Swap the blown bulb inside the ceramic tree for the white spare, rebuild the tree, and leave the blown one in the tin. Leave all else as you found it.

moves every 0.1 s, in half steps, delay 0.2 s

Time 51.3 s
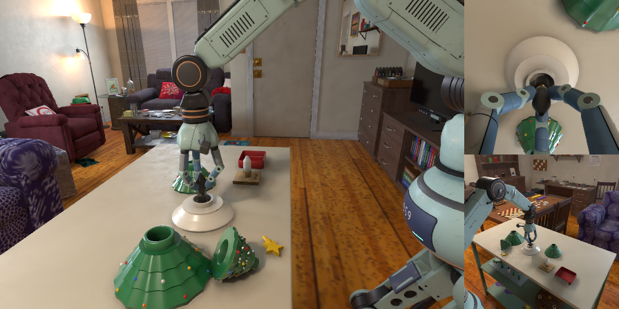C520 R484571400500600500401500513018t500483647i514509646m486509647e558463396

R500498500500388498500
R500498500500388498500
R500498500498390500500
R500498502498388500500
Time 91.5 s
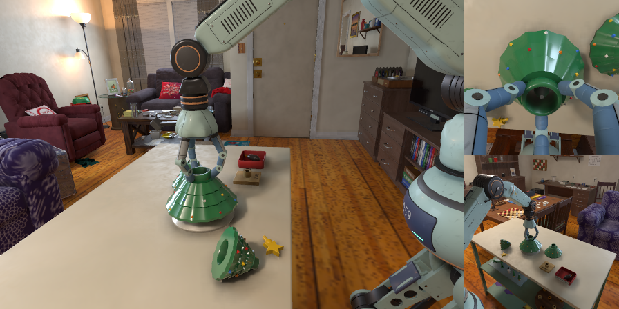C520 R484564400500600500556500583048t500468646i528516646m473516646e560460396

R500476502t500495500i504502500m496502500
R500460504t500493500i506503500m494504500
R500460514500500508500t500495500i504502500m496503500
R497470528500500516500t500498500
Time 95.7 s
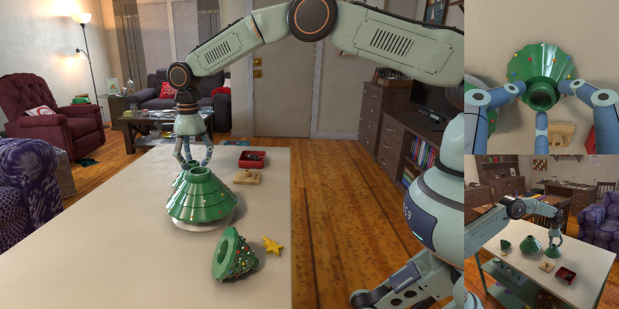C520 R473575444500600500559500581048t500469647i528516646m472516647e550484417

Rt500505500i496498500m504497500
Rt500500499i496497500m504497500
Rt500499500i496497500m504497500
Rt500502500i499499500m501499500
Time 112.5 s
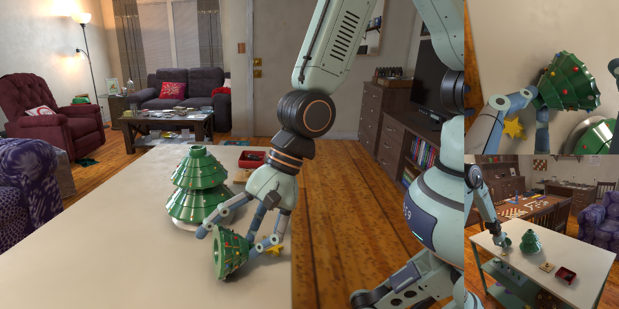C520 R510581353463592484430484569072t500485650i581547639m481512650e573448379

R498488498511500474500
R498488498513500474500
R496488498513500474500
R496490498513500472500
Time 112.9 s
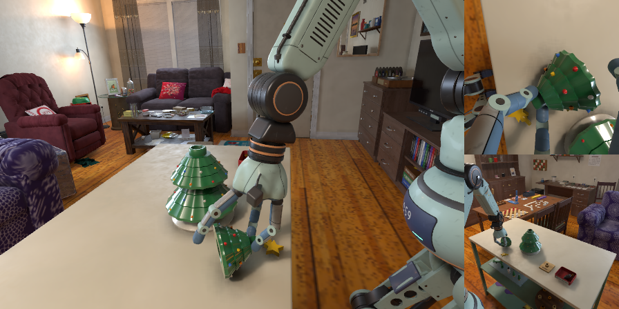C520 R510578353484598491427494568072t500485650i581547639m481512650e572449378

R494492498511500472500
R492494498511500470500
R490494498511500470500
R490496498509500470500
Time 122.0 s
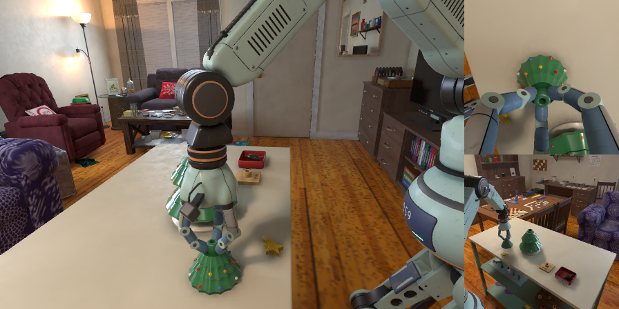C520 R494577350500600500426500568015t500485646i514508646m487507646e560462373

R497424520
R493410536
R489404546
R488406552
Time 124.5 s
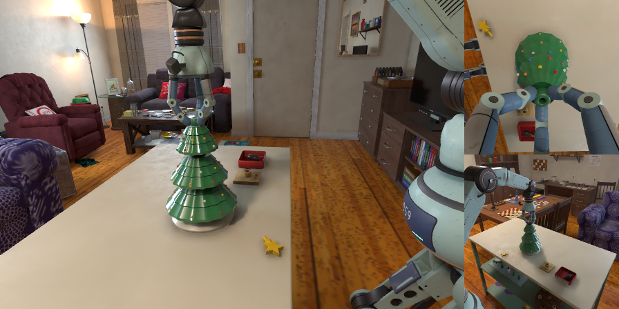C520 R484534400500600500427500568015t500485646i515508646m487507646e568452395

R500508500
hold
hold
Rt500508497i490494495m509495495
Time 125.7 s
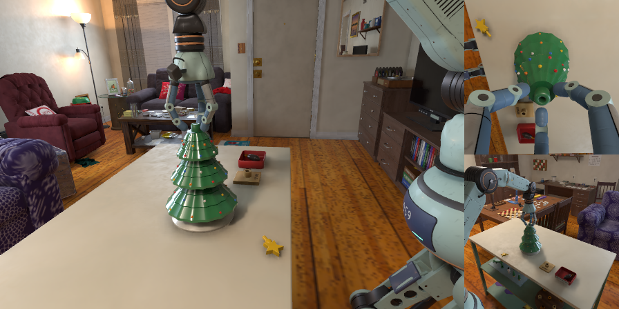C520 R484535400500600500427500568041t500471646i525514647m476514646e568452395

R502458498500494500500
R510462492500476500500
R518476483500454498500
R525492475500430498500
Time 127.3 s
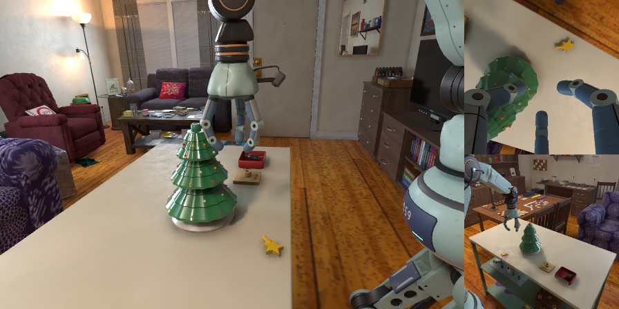C520 R506542379500600500482500402048t500468646i528516647m473516646e583440389

R535550465500398500500
R537554467500398500500
R537558467498400500500
R537558467498400498500
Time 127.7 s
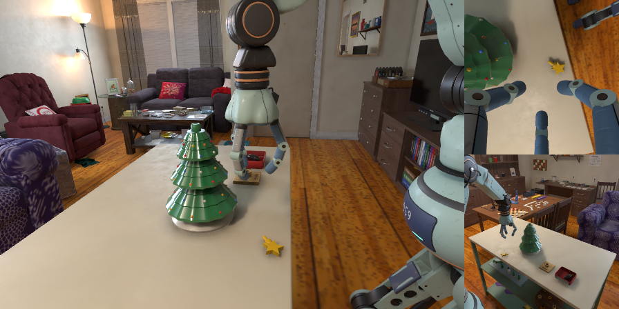C520 R514553371500600501555501417048t500468646i528516647m473516646e583440386

R533556469500406498500
R527548475500424500500
R520534483498448500500
R510516492498472500500
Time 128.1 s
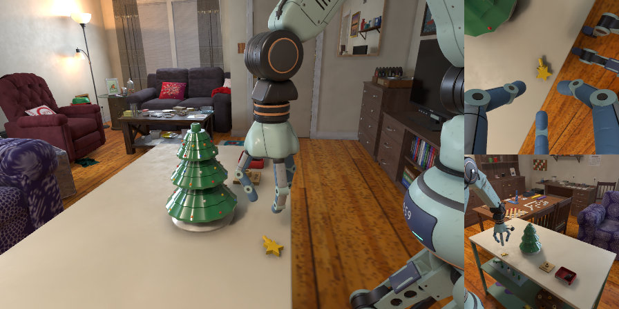C520 R522566365500600501597500474048t500468646i528516647m473516646e581442383

hold
hold
R500520500500502500500i499500500
R500542500t500504499i495497499m505497499
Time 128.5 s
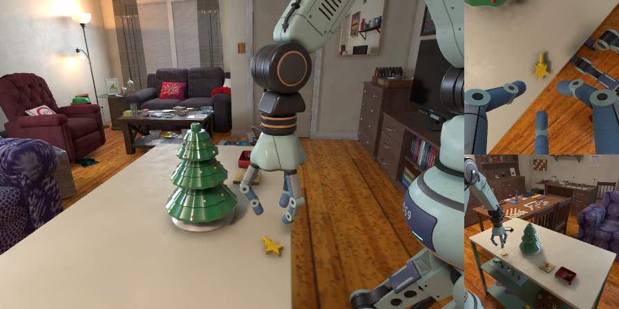C520 R523569363500600500600500492048t500468646i528516647m473516646e579443382

R498562500500502500500t500500501i499500500m500500501
R498570500500504500500t500504499i494497498m505497499
R500562500t500499501i502501501m498501501
R502546500t500499500i502501501
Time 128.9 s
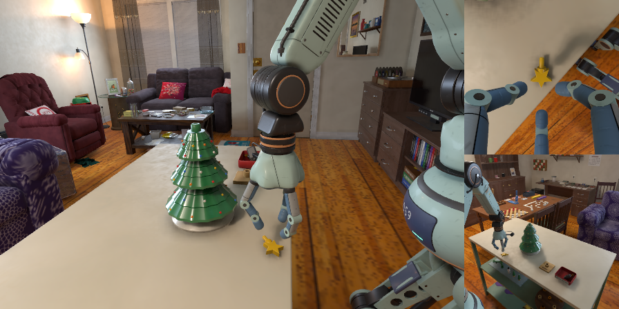C520 R523579363500600500600500490043t500469647i525515646m475515646e574447380

R502534500
R500528500
R500516500
hold
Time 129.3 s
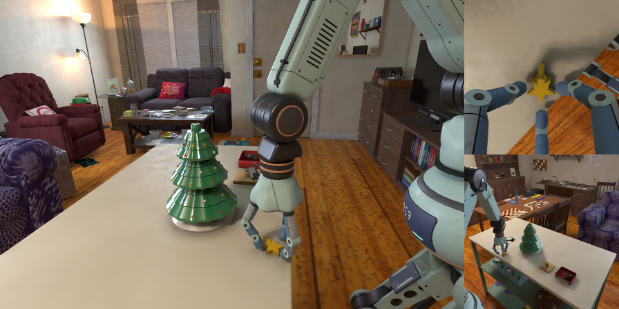C520 R523589363500600500599500489045t500469647i526515647m474515647e568453379

R500500500
hold
Rt500505500i495497500m505497500
R500502500
Rt500505500i495497500m505497500
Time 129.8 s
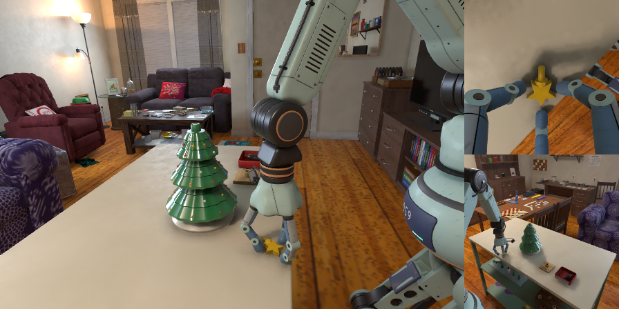C520 R523590363500600500599500489046t500469647i526515647m473515647e566454378

Rt500505500i495497500m505497500
Rt500505500i495497500m505497500
Rt500505500i495497500m505497500
Rt500505500i495497499m505497499
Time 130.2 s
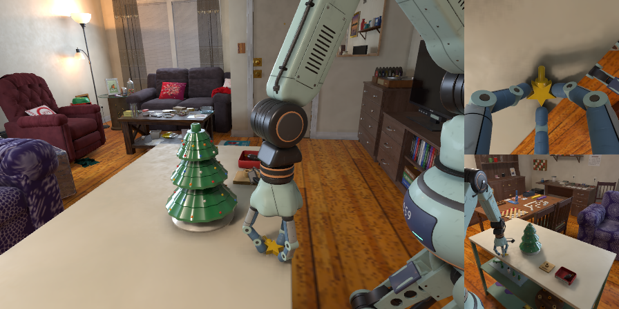C520 R523590363500600500599500489031t500476647i520512647m480512647e566454378

Rt500502499i496498498m504498498
Rt500505498i492496496m508495496
Rt500508496i489494494m512493494
Ri489494494
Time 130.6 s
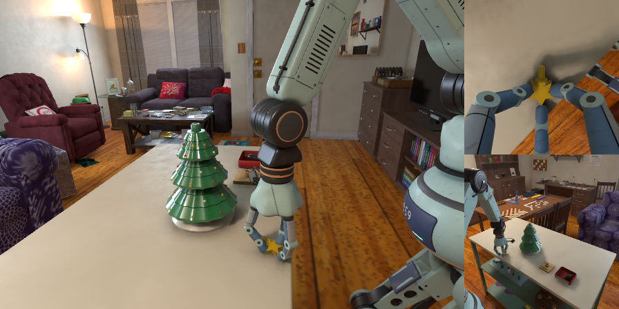C520 R523590363500600500599500489027t500478647i518510647m482511647e566454378

Ri489494495
hold
R500498500
R500494500
R500482500
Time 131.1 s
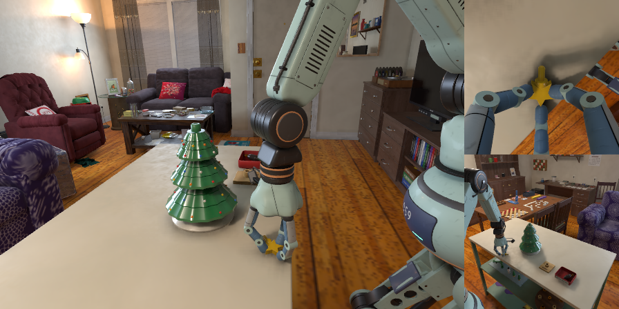C520 R523590363500600500599500489025t500479646i517510646m482510647e566454378

R500468500
R500452500
R500444500
R500450500
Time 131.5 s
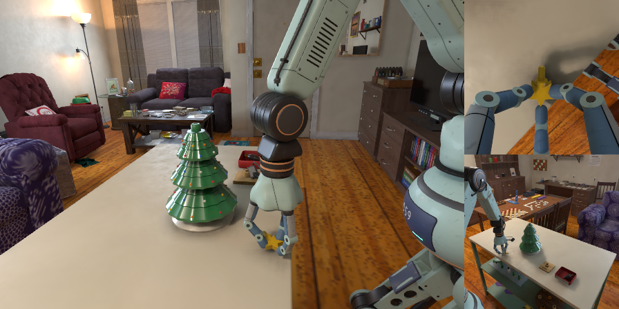C520 R523585363500600500599500489025t500479646i517510646m482510647e570450379

R500464500
R498482500
hold
hold
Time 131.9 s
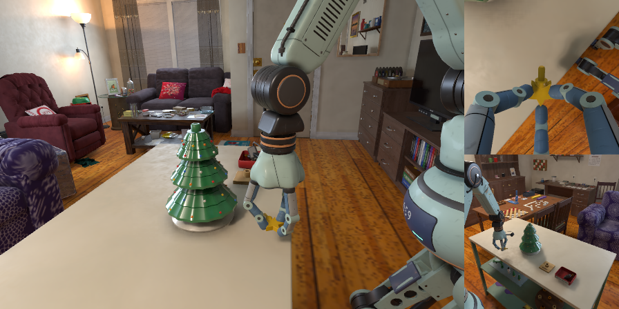C520 R523576363500600500599500489025t500479646i517510646m482510647e575446381

hold
R500490502498506504500
R498480504496514510500
R496470506492520514500i490495496m512493494
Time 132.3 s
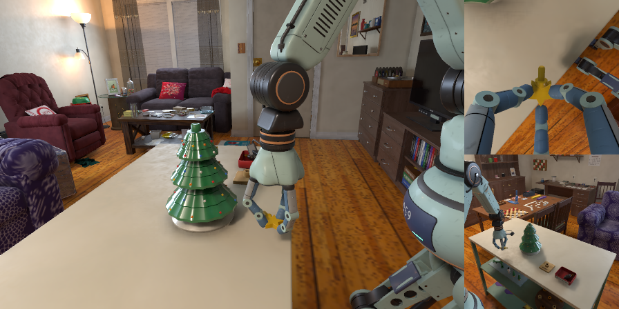C520 R523575363500600500599500489025t500479646i517510646m482510647e575446381

R492464508488524516500
R490460510487528518500
R490460512489530520500
R490458512489528520500
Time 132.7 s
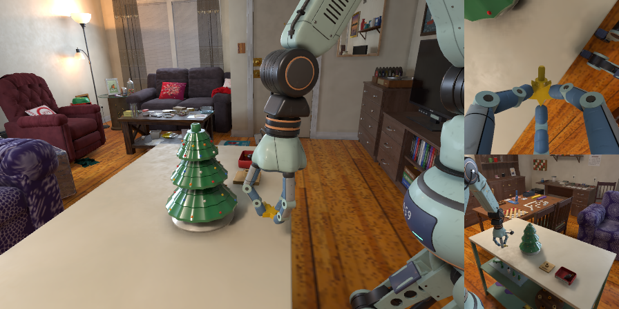C520 R521568364488599494596510472025t500479646i517510646m482510647e584439385

R488458514489528518500
R486460516489528518500
R486460514489530520500
R486458514489530520500
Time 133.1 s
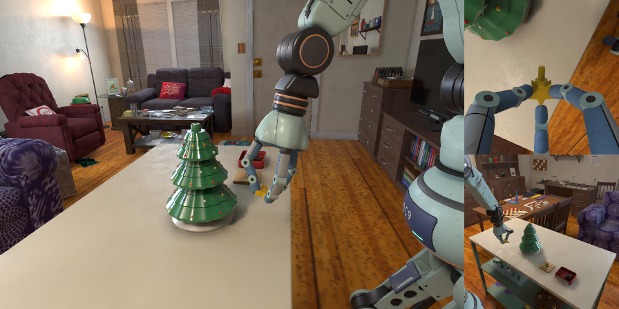C520 R519560367474596490587519454025t500479646i517510646m482510647e591435387

R486458516489528520500
R485460518487526520500
R485462518487526518500
R483462519489522520500
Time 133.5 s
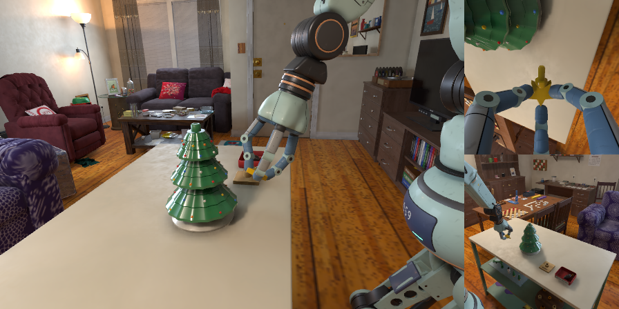C520 R515551370457590489571526434025t500479646i517510646m482510647e600432390

R483464519491516522500
R483464521491514522500
R481466521491516520500
R481466521487520520500
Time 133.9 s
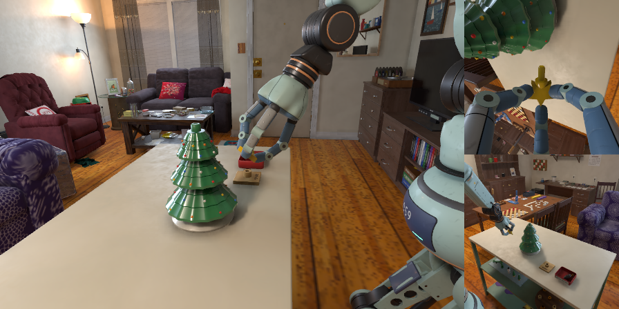C520 R511542374442581489555529421025t500479646i517510646m482510647e607429391

R481468523485522522500
R483470523483522523500
R481470521481522523500
R479472521479522523500
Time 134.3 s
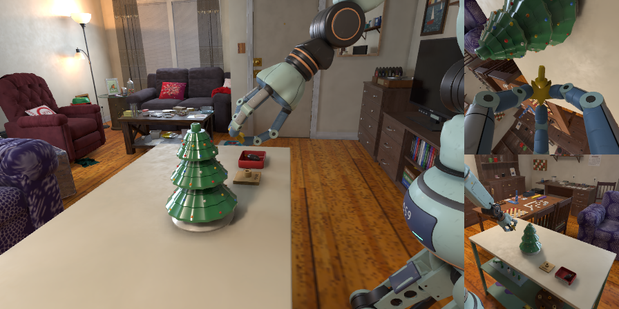C520 R506534379427568492536527411025t500479646i517510646m482510647e612428392

R481474521479522523500
R481476521479520523500
R481478521477518523500
R481480521477518523500
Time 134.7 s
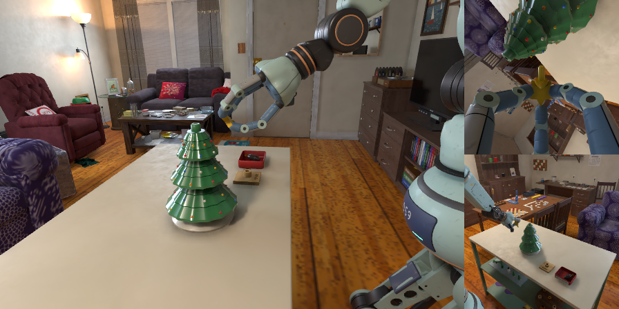C520 R502527384416554495516516403025t500479646i517510646m482510647e611428392

R481482521477516523500
R481484519477514525500t500509496
R481486519477514525500
R481490519475514525500
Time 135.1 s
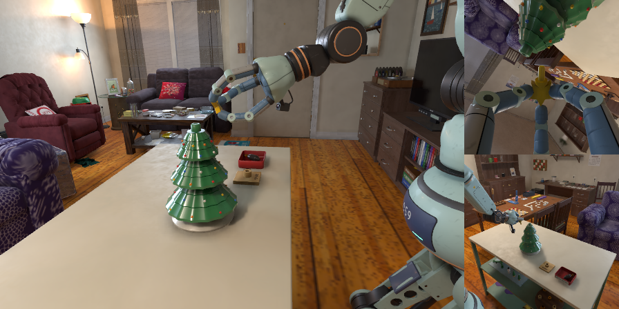C520 R498523388408540497504502400025t500479646i517510646m482510647e608429392

R481492519475512525500
R483494519473510525500
R482496517473508525500
R482500517475508525500
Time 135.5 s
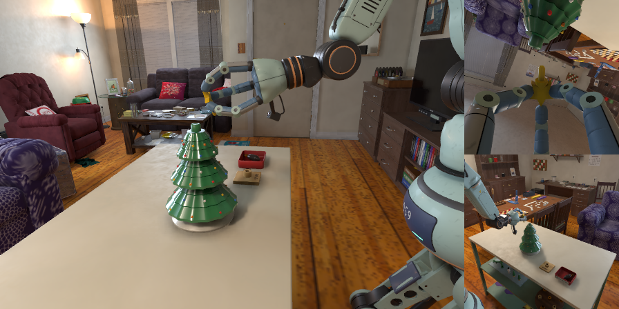C520 R493519393402520501495481402025t500479646i517510647m482510647e597433393

R482504515475506525500
R484506514477504523500
R484510514479504521500
R484514514486504514500
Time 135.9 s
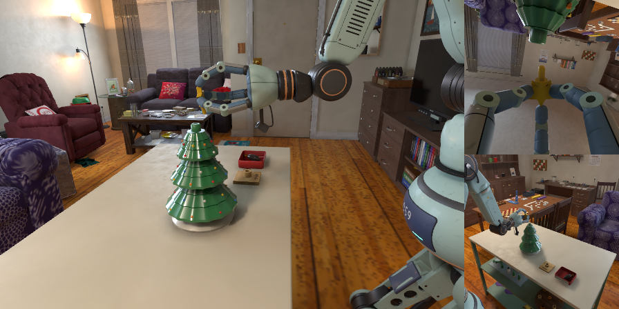C520 R489519396400504504495463407025t500479646i517510647m482510647e588437394

R486518512494502508500
R492512508498502504500
R498504502
hold
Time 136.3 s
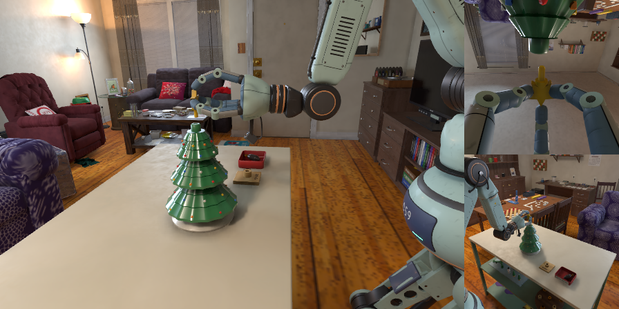C520 R486522399400494506498453412025t500479646i517510647m482510647e577444395

hold
R500508502
R498514504
R498514502
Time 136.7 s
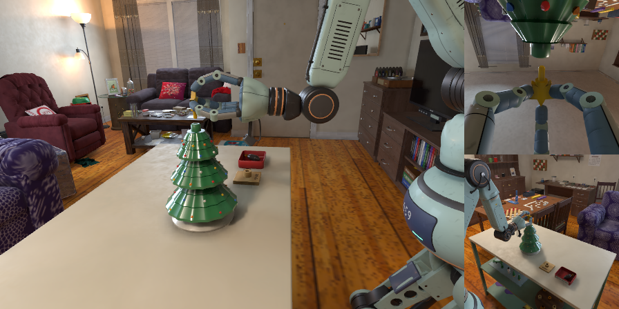C520 R486522400400493507497453412025t500479646i517510647m482510647e577444395

R500512500
R502512500
R500514500
R500514500
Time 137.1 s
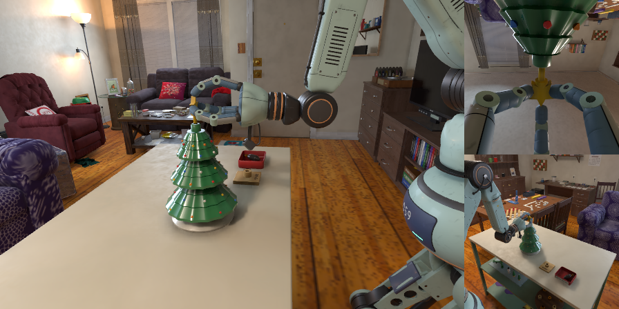C520 R485525400400493507497453412025t500479646i517510647m482510647e574446395

R500512500
R500510500
R500510500
R500508500
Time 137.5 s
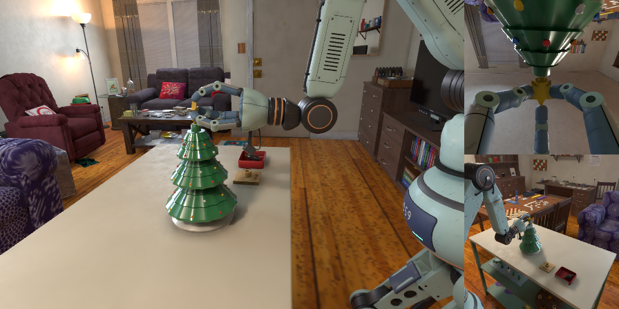C520 R486528400400493507497453412025t500479646i517510647m482510647e571448395

hold
hold
hold
Rt500504499i495498498m506496498
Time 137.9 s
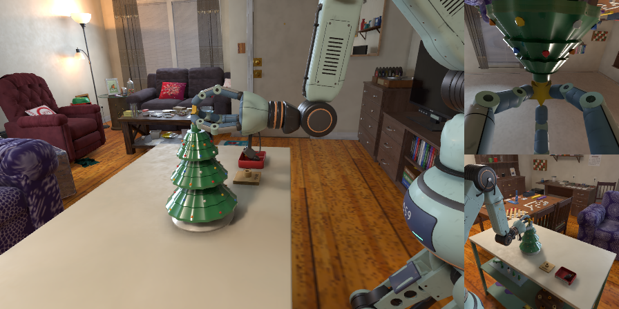C520 R486529400400493507497453412025t500479646i517510647m482510647e570450396

Rt500499500i499500500m501500500
Rt500498500i502501500m498501500
Rt500496500i504502500m497502500
Rt500490499i510506499m491505499
Rt500491500
